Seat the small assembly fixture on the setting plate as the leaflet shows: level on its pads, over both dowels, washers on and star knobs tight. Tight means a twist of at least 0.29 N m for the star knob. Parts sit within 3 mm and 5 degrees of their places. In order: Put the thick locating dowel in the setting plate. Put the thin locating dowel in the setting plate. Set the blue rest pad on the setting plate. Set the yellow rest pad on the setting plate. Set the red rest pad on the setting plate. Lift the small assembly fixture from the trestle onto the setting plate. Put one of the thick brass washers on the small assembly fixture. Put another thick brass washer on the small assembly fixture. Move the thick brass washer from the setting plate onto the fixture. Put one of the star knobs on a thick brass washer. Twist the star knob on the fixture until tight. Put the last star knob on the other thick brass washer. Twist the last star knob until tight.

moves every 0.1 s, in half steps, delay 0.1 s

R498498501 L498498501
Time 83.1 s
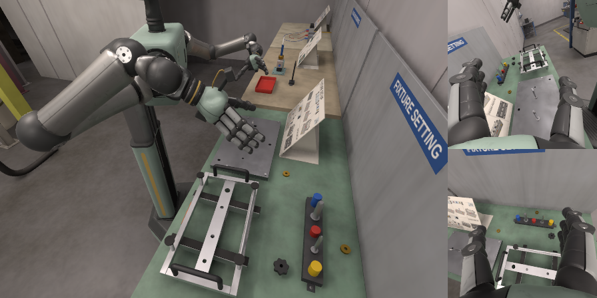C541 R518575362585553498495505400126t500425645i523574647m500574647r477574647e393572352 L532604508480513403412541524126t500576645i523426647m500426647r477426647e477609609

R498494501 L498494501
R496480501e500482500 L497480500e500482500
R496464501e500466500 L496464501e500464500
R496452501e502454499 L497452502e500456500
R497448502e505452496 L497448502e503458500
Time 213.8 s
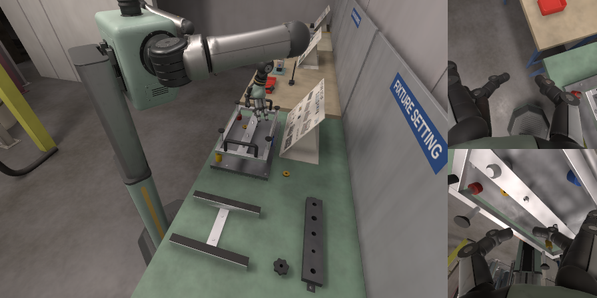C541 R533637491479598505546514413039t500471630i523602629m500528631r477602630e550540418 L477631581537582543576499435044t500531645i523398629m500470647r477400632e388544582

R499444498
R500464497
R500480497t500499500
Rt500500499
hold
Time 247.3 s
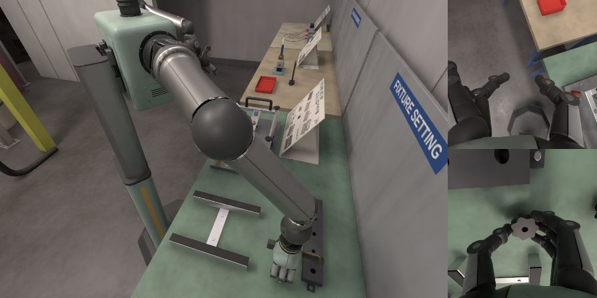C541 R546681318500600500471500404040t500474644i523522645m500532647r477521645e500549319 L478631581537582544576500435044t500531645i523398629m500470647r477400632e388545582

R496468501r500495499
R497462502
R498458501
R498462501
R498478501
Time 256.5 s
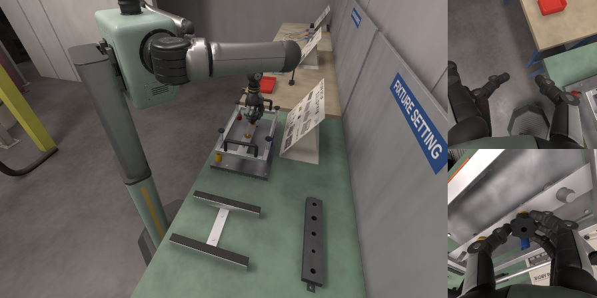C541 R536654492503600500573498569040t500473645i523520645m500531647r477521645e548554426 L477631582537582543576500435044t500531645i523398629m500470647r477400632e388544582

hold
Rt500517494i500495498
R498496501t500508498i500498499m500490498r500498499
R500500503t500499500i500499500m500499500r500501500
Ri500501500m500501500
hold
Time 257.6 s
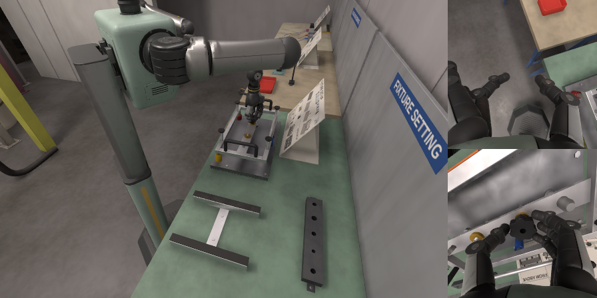C541 R536654493502600501534498594054t500466645i523529646m500537647r477530646e548553426 L477631582537582543576499435044t500531645i523398629m500470647r477400632e388544582

R502498496500390500500t500496499m500501499
R502498496500388500500t500499500m500499499e500472503
R499498496498390501500t500501500i500502500m500497500r500501500
R500500497498390501500r500501500
R502500496498390501500m500498500e494474512
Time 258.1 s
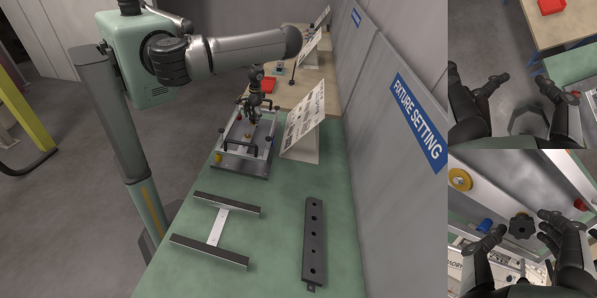C541 R537654493500600503443498582055t500463645i523534646m500536647r477534647e548546427 L477631581537582543576499435044t500531645i523398629m500470647r477400632e388544582

R502498499500386500500
R500498500500386500500
R500498497498390501500e488472523
R500496497498390501500
R499498498498388501500e491486517
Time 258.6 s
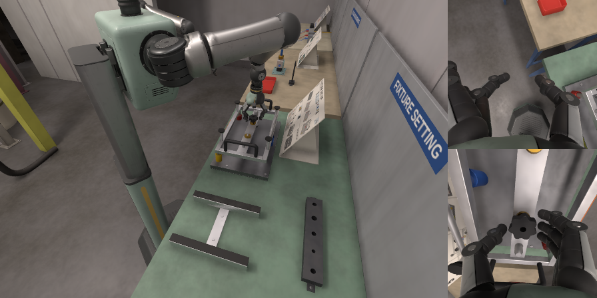C541 R537654493498600501401498489053t500463645i523534646m500535647r477534647e545537432 L477631582537582543576499435044t500531645i523398629m500470647r477400632e388544582

R499498498498386501500e494496512
R500500497500390500500e498504507
R500498497500388500500e498506507
R499498498498388501500e494500512
R499498498498388501500e496504511
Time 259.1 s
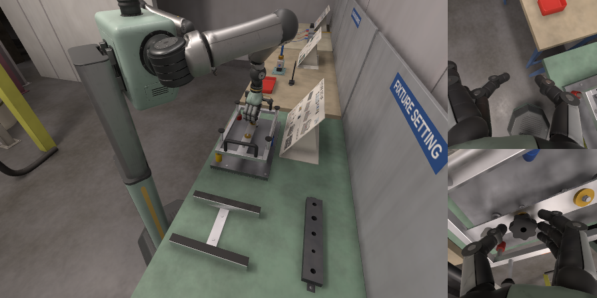C541 R537654493498600498462497408053t500463645i523534646m500535647r477534647e544537434 L477631581537582543576499435044t500531645i523398629m500470647r477400632e388544582

R498498497498388501500e498502507
R496500495500390500500e495494509
R498500497500388500500e495496509
R498498497498386501500e498506507
R498498497498386501500e500506503
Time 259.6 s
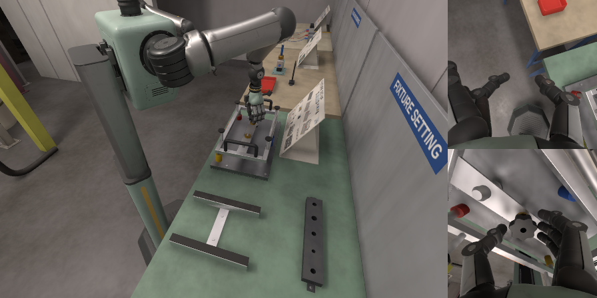C541 R536654493500600497563497422053t500463645i523534646m500535647r477534647e543536436 L477631582537582543576499435044t500531645i523398629m500470647r477400632e388544582

R500498497500388500500t500502500i500499500m500498500r500498500
R499498496500388500500t500505500i500495500m500495500r500495500
R498498497498396501500t500508500i500492500m500492500r500491500
R499498496498438501500t500511500i500489500m500489500r500489500
R500498497500478500500t500502500i500499500m500499500r500499500
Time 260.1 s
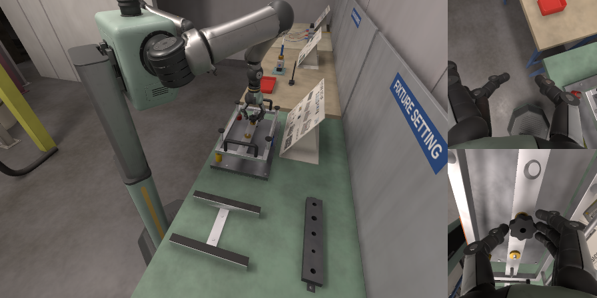C541 R536654493503600498600498504041t500470645i523526646m500529647r477525647e541532438 L477631582537582543576499435044t500531645i523398629m500470647r477400632e388544582

Rt500509498i500498499m500496499r500498499
Rt500518494i500495498m500490497r500494498
Rt500525491i500490497m500486496r500490497
Rt500523491m500486496
R503498498500528500500t500525491i500491498m500480495r500490498
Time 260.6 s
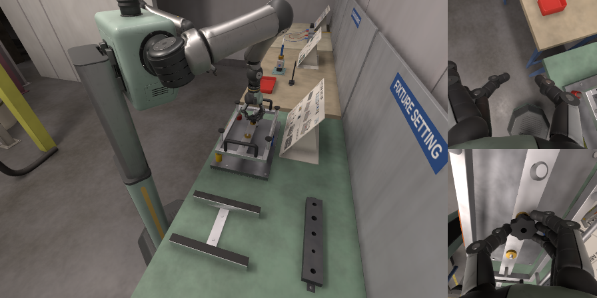C541 R536654493502600498600498502039t500473644i523520644m500530647r477522645e541532438 L477631582537582543576499435044t500531645i523398629m500470647r477400632e388544582

R503498498502574499500m500478495
R503498498502606499500i500494499
R503498498503616500500r500491497
R502498496502614499500
R502498496502616499500
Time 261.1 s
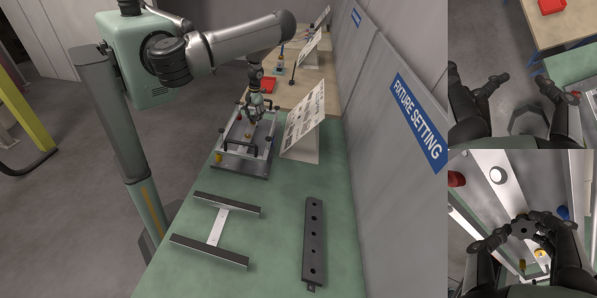C541 R536654493500600497564497423039t500473644i523518644m500530647r477520645e544540434 L477631582537582543576499435044t500531645i523398629m500470647r477400632e388544582

R500498497502614499500e508528488
R499498496503614500500
R499498496503616500500
R499498496502616499500
R496500495502616499500
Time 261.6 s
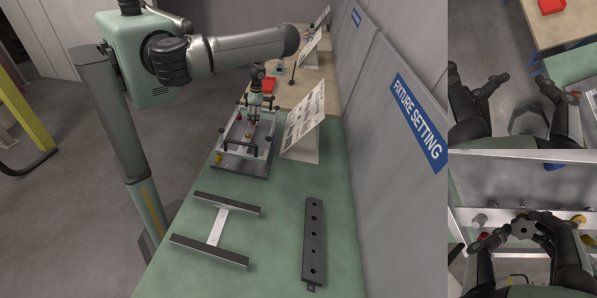C541 R537654493498600498450498413039t500473644i523518645m500530647r477520645e547548429 L477631581537582543576499435044t500531645i523398629m500470647r477400632e388544582

R496500495502616499500
R495498497503614500500e506522488
R495498497503616500500
R493500498502614499500
R494500499502614499500
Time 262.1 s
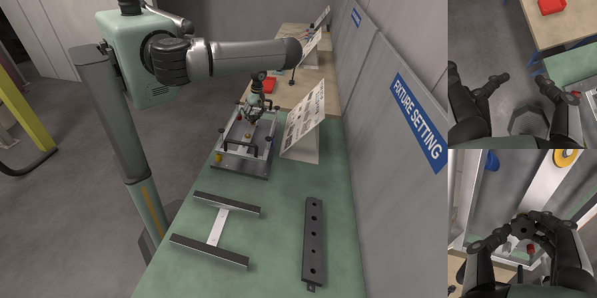C541 R537654492497600501400497494039t500473644i523518645m500530647r477520645e549555424 L477631581537582544576500435044t500531645i523398629m500470647r477400632e388544582

R494500499502616499500e500510497
R494500499502616499500
R494500499500616497500e498510504
R496498501500614497500e497496510
R496498501500616497500e497494510
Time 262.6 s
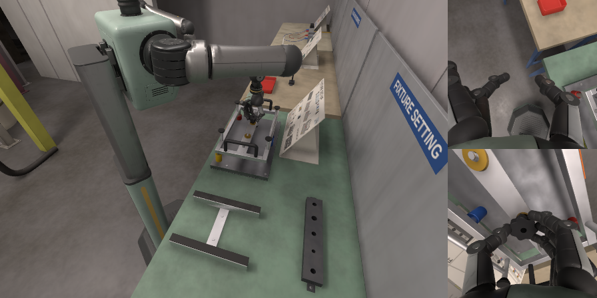C541 R537654492500600503450498586039t500473644i523518644m500530647r477520645e549557423 L477631581537582544576499435044t500531645i523398629m500470647r477400632e388544582

R496500501502614499500e497494512
R497498502502616499500e497488515
R497498502500616497500e495494519
R498498501500616497500t500513496i500498499m500489497r500496499e493492521
R498498501502616499500t500499500i500499500m500499500r500499500e495494517
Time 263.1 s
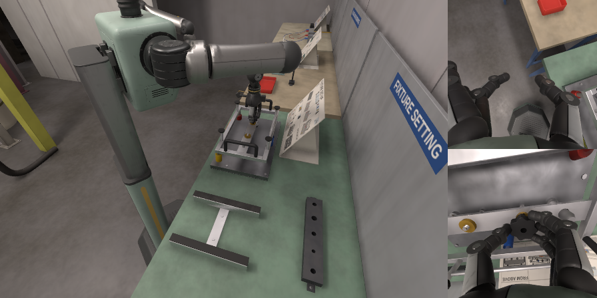C541 R536654492503600501554498584039t500473644i523518644m500530647r477520645e548555425 L477631581537582543576499435044t500531645i523398629m500470647r477400632e388544582

R498500501500588500500i500501500m500501500r500501500
R499498498500542500500
Rt500501500i500502500m500501500r500501500
Rt500500499i500503500m500501500r500501500
R499498498500500500500t500496500i500507501m500505500r500506500
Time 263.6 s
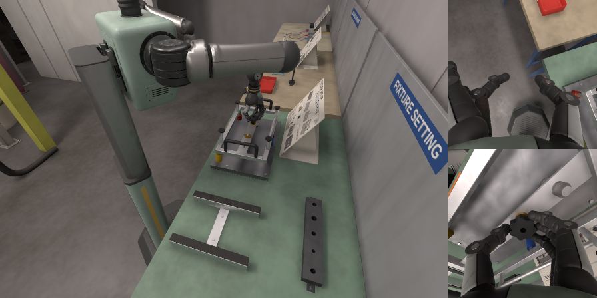C541 R536654493503600500583498556044t500470645i523519644m500532647r477522645e548556426 L477631582537582543576499435044t500531645i523398629m500470647r477400632e388545582

Rt500492500i500516502m500507500r500514501
Rt500491501i500515502m500505500r500514501
R499500496500478500500t500495500i500509501m500501499r500508500
R501498494500434500500t500499500m500498499r500502500
R501498494500402500500m500498500e501476504
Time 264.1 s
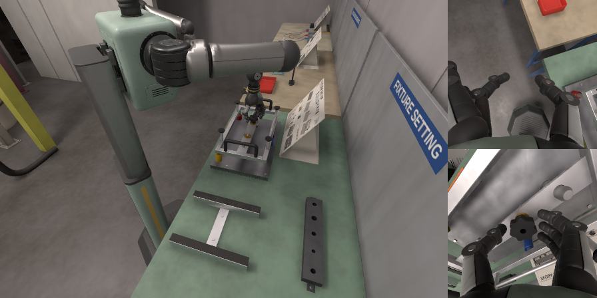C541 R536654493503600500568498573055t500463645i523534646m500536646r477535646e548555426 L477631582537582543576499435044t500531645i523398629m500470647r477400632e388545582

R500498497498392501500
R500498497498388501500
R502500496500388503500e501474502
R502498496501390502500
R500498497500392500500
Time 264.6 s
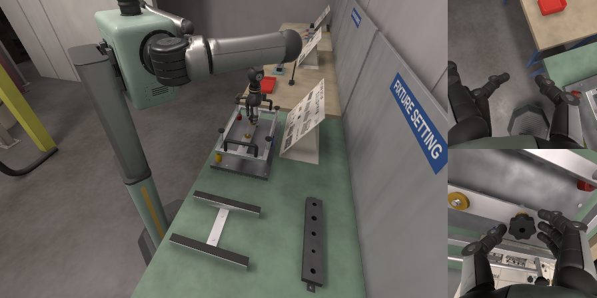C541 R537654493501600503461498592054t500463645i523534646m500535647r477534646e548548426 L477631582537582543576499435044t500531645i523398629m500470647r477400632e388544582

R500498497498390501500
R502498499498390501500e493472516
R502498499500390500500
R499498498500392500500
R500498497498392501500e488470523
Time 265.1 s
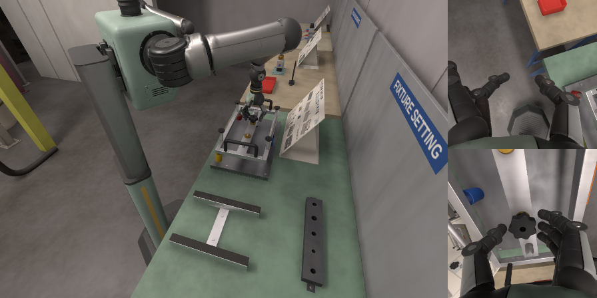C541 R537654493498600502402498522054t500463645i523534646m500535647r477534646e547541430 L477631582537582543576499435044t500531645i523398629m500470647r477400632e388544582

R500498497498390501500
R499498498500390500500e493490513
R499498498500392500500e498506507
R500498497498392501500e496502511
R499498498498388501500e496504511
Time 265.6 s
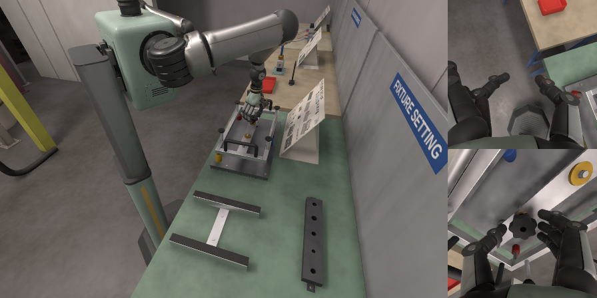C541 R537654493497600499432497426054t500463645i523534646m500535647r477534646e544537433 L477631582537582543576499435044t500531645i523398629m500470647r477400632e388544582

R499500498500388500500
R498500497498390501500e494500512
R497496500498390501500e499508506
R498498497498390501500
R499500496500392500500e498500504
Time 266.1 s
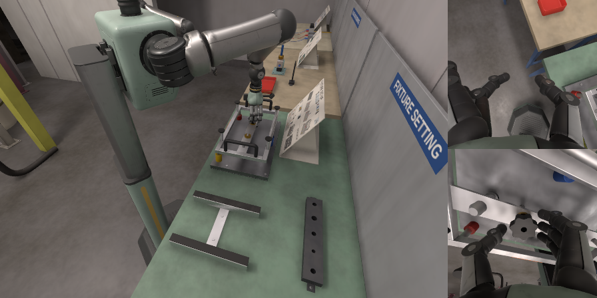C541 R537654493500600497541497409054t500463645i523534646m500535647r477534646e543536436 L477631582537582543576499435044t500531645i523398629m500470647r477400632e388544582

R498498497500388500500e498502504
R498498494498390501500e498502504
R500498497498392501500
R498500497498390501500t500503500i500497500m500497500r500497500
R499498496500390500500t500507500i500494500m500493500r500494500
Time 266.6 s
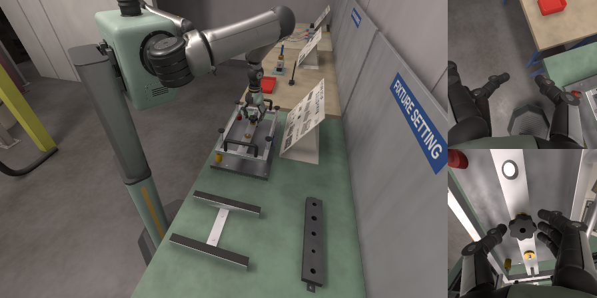C541 R536654493502600498600497491052t500464645i523533646m500534647r477533646e542534438 L477631582537582543576499435044t500531645i523398629m500470647r477400632e388544582

R499496496501410502500t500510500i500490500m500490500r500491500
R500498497500456500500t500511500i500490500m500489500r500489500
R500500497500488500500t500505499i500498500m500497499r500498500
Rt500513496i500497499m500493498r500496499
Rt500522492i500493498m500487496r500493498
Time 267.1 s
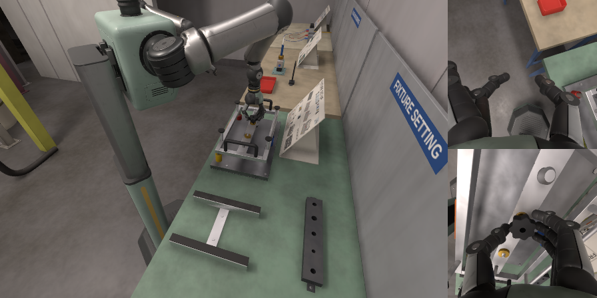C541 R536654493503600499598498521041t500471645i523525646m500529647r477525646e541530439 L477631581537582544576499435044t500531645i523398629m500470647r477400632e388544582

R500498497500522500500t500524491i500491497m500485496r500491497
R502498499500566500500t500526490i500489497m500481495r500490497
R503498498502600499500m500479494r500490497
R503498498502610499500t500525491i500494499
R503498498502612499500i500495499m500478494
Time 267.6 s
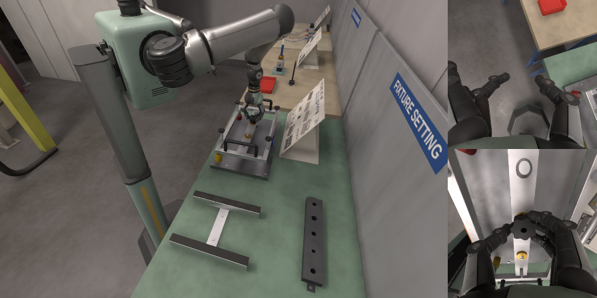C541 R536654493501600497587498450039t500473644i523518645m500530647r477521645e543536436 L477631582537582543576499435044t500531645i523398629m500470647r477400632e388544582

R500498497502612499500
R500498497502614499500
R500498497502610499500
R499500496503608500500e507528487
R499500496503610500500
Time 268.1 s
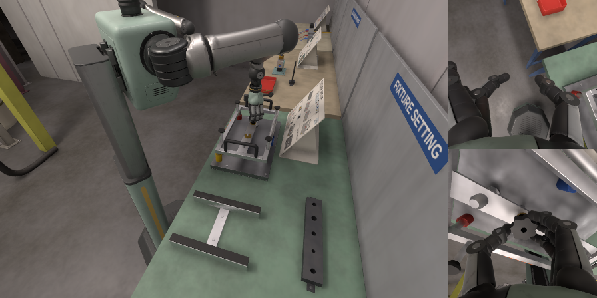C541 R537654493498600498498498400039t500473644i523518645m500530647r477521645e546545431 L477631582537582543576499435044t500531645i523398629m500470647r477400632e388544582

R499500496500610500500
R498500497500610500500
R496500495502610499500
R495500497502610499500
R495500497502610499500e503524485
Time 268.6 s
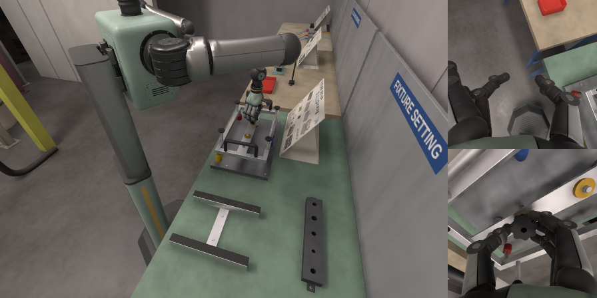C541 R537654493497600499418497443039t500473644i523518645m500530647r477521645e548553426 L477631581537582543576499435044t500531645i523398629m500470647r477400632e388544582

R495500497502610499500
R494500499502612499500e501508492
R494500499502612499500e500504497
R494500499502612499500
R494500499502610499500e500502503
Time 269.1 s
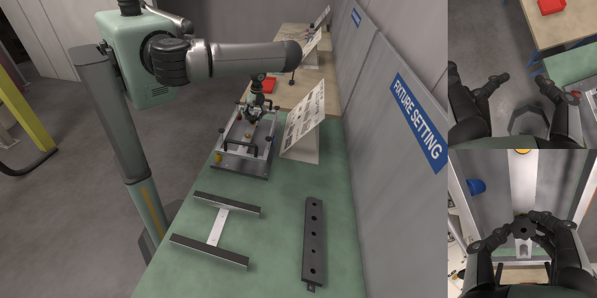C541 R537654492498600502415497553039t500473644i523518645m500530647r477520645e549557423 L477631581537582544576499435044t500531645i523398629m500470647r477400632e388544582

R496500501502610499500
R496500501500610497500e497498510
R496500501500610497500e497496512
R496500501500608497500e496492514 Le506498501
R497500502502612499500e496494514
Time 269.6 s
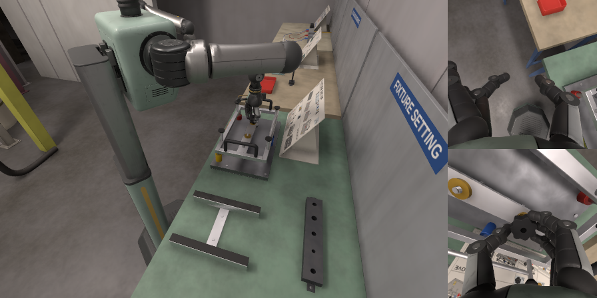C541 R537654492502600502504498600039t500473644i523518645m500530647r477520645e549555424 L477631581537582543576499435044t500531645i523398629m500470647r477400632e388545582

R498500501502612499500e495488517
R498500501502612499500t500514496i500497499m500488498r500496499
R498500501500610497500t500501500i500499500m500499500r500499500
R498500501500588500500t500499500i500501500m500501500r500501500e496514508
R500500500500546500500
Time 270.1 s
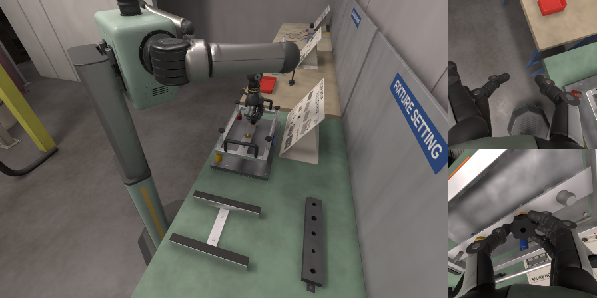C541 R536654493503600500580498560042t500471645i523518645m500531647r477521645e548557426 L477631582537582543576499435044t500531645i523398629m500470647r477400632e388544582

R499500498t500500499i500502500m500501500r500501500
Ri500502500m500501500r500501500
Rt500497500i500506501m500504500r500505500
Rt500492500i500515501m500507500r500513501
Rt500491501i500515502m500505500r500515501
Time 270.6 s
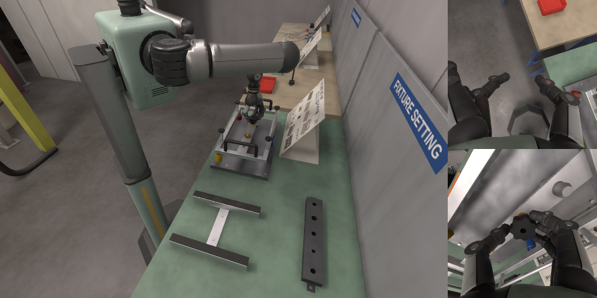C541 R536655493503600500583498555049t500468644i523524645m500534647r477526645e548557426 L477631582537582543576499435044t500531645i523398629m500470647r477400632e388544582

R499498496500494500500t500495501i500510501m500502500r500509501
R499498496500458500500t500499501m500499500r500503501
R499498496500414500500t500501500m500498500r500499500
R500498497498394501500i500501500r500499500
R502498496498390501500e500476503
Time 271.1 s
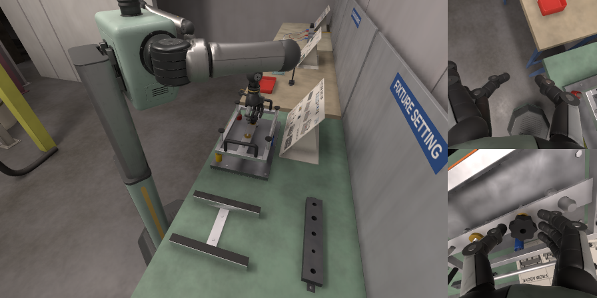C541 R536655492503600501543498590054t500463645i523534646m500535647r477535646e548554426 L477631581537582543576499435044t500531645i523398629m500470647r477400632e388544582

R502498496501390502500
R500498497501390502500e501470502
R500500497498388501500
R502496499498390501500
R502496499500392500500
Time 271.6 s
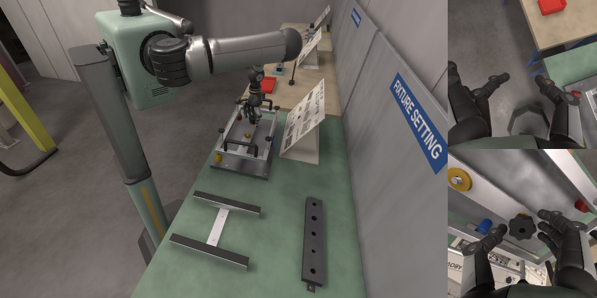C541 R537654493500600503443498582053t500464645i523534646m500535647r477535646e548547427 L477631581537582543576499435044t500531645i523398629m500470647r477400632e388544582

R500498497500390500500e494472512
R500500497498390501500
R500498497498390501500
R500498497500390500500e488472523
R502498499500390500500
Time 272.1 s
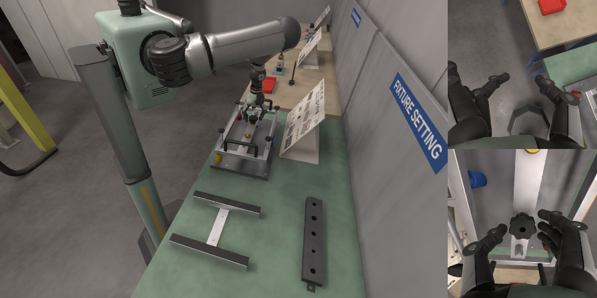C541 R537655493498600501400498490053t500464645i523534646m500535647r477535646e546539431 L477631582537582543576499435044t500531645i523398629m500470647r477400632e388544582

R499498498498390501500e493492516
R499498498498388501500e496502511
R500498497500390500500e494498512
R499498498500390500500e494502512
R496498498498390501500e496506511
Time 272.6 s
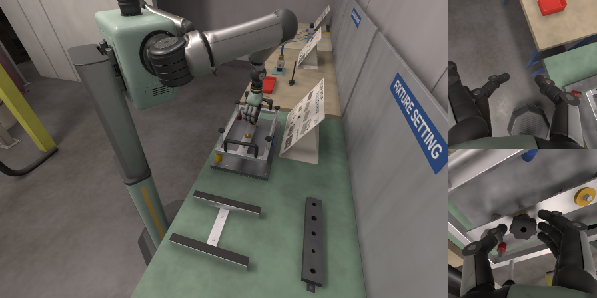C541 R537654493498600498469498405053t500464645i523534646m500535647r477535646e544537434 L477631581537582543576499435044t500531645i523398629m500470647r477400632e388544582

R498498497498390501500e498506507
R498498497498390501500e496500508
R498500497500388500500e495496509
R499500498500390500500e498498504
R499498496498390501500e498498504
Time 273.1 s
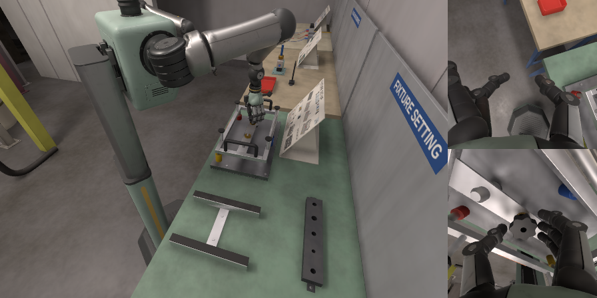C541 R536655493500600497560497420053t500464645i523534646m500535647r477535646e543537436 L477631582537582543576499435044t500531645i523398629m500470647r477400632e388544582

R499498496498392501500e498500504
R499498496498390501500t500502500i500499500m500498500r500499500
R499498496498390501500t500505500i500495500m500495500r500495500
R499498496500394500500t500508500i500492500m500491500r500492500
R499498496500432500500t500511500i500489500m500489500r500489500
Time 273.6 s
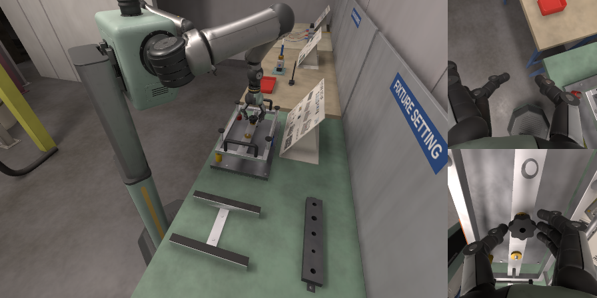C541 R536655493503600498599497511046t500467645i523531646m500531647r477531647e541532438 L477631582537582543576499435044t500531645i523398629m500470647r477400632e388544582

R500498497500476500500t500503499i500499500m500498499r500499500
Rt500511497i500497499m500494498r500497499
Rt500520493i500493498m500488497r500493498
Rt500526490i500489497m500485496r500489497
hold
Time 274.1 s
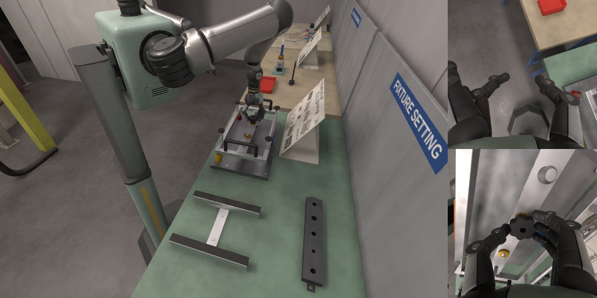C541 R536655493503600498598498521039t500472644i523521645m500530647r477522645e541532438 L477631582537582543576499435044t500531645i523398629m500470647r477400632e388544582

R502498499500522500500t500526490i500492498m500480495r500491498
R502498499501566502500i500494499m500479495
R503496500503598500500
R502498499502608499500
R502498499502612499500
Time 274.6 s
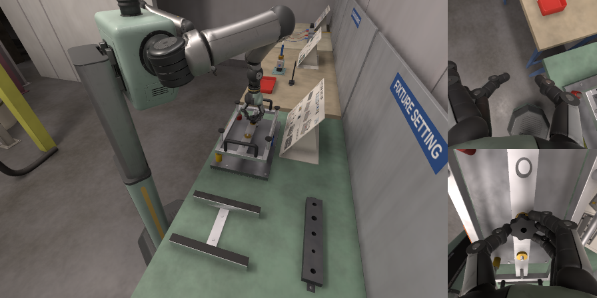C541 R536655493501600497586497450039t500473644i523519645m500530647r477521645e543537436 L477631581537582543576499435044t500531645i523398629m500470647r477400632e388544582

R502498499502614499500
R502498496502612499500
R502498496503608500500
R500498497503612500500
R499498496503612500500e507528484
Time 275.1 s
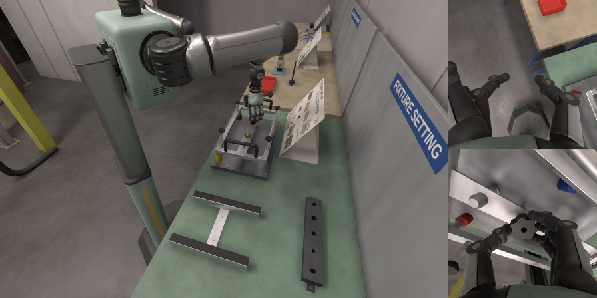C541 R537655493499600497509497400039t500473644i523519645m500530647r477521645e546546431 L477631582537582543576499435044t500531645i523398629m500470647r477400632e388544582

R499498496502610499500
R498500497502610499500
R496498495502612499500
R496498495503610500500
R495498497503612500500e505524481
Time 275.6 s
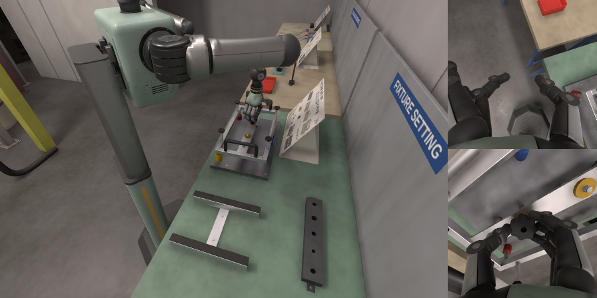C541 R537655493497600500412497453039t500473644i523519645m500530647r477520645e548554426 L477631582537582543576499435044t500531645i523398629m500470647r477400632e388543582

R495498497502610499500e503516488
R495498497500608497500e501502494
R493500498500610497500
R494498499503612498500e501502502
R494498499503608498500e500500500
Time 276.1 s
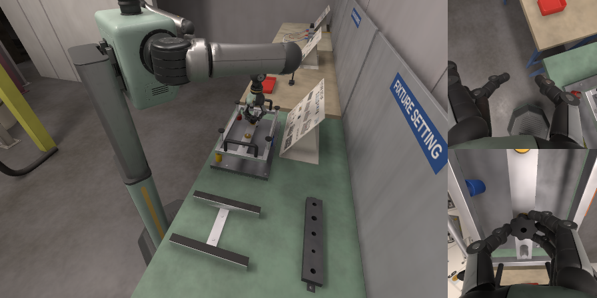C541 R537655492499600503416497554039t500473644i523518645m500530647r477520645e549556423 L477631581537582543576499435044t500531645i523398629m500470647r477400632e388544582

R494498499502608499500e499500508
R494500499502610499500e497498510
R494498502500610497500e496500514
R496498501499610498500e495496517
R496498501502610499500e497494515
